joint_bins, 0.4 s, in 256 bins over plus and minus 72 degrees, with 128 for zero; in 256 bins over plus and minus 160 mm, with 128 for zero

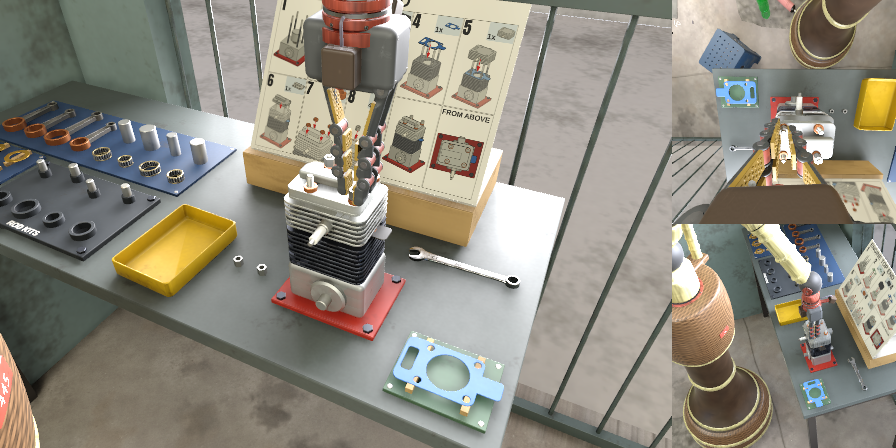R joints -13 21 38 89 0 32 145, 572 125 224, 0 0 -100, -74 67 0, 11. Torso joints 408. Camera 403 -329 542, 24 75 -62, 95 -31 -1

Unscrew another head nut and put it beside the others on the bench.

128 128 128 128 128 128 39 16 128
